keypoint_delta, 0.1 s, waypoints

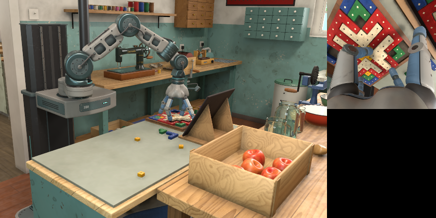R 76 453 1448, 0 100 0, -64 0 -77, 70, tips 0 -44 157, 109 0 151, 0 45 157, -98 0 156. Base. Camera 507, 1 28 96, 100 -3 0

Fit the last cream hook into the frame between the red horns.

R500503500490501488510501510t500505499i500500500m500490498r500500500 B500500500
